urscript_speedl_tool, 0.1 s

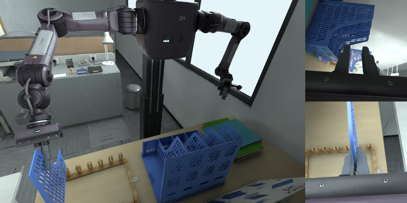R -308 433 305, 25 77 -59, -92 1 -39, 2. L 454 461 835, -39 14 -91, -6 -99 -13, 20. Base. Camera 728, 2 53 85, 100 -4 0

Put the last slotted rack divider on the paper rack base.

speedl(in_tool([0.029, -0.047, -0.025, 0.00, 0.00, 0.00]), a=5) # right
rq_move(254) # right
speedl(in_tool([0.000, 0.000, 0.000, 0.00, 0.00, 0.00]), a=5) # left
rq_move(208) # left
set_base([0.000, 0.000, 0.00])
